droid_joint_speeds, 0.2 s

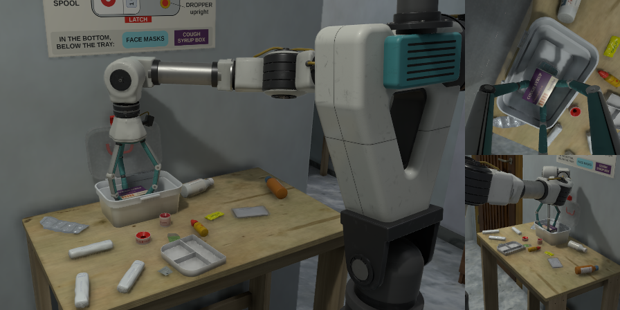R joints 83 -7 -78 47 -110 90 55, 615 184 56, 0 0 -100, -100 3 0, 59, tips 0 -36 199, 31 18 200, -31 20 200. Torso joints 251. Base. Camera -397 578 558, 78 -53 -35, -55 -83 3

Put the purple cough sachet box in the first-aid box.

[-0.05, -0.02, -0.03, -0.06, -0.02, -0.06, -0.03, 0.75, 0.000, 0.000, 0.000, 0.000, 0.000, 0.000, 0.000, 0.000, 0.000, 0.000, 0.000, 0.000, 0.00]
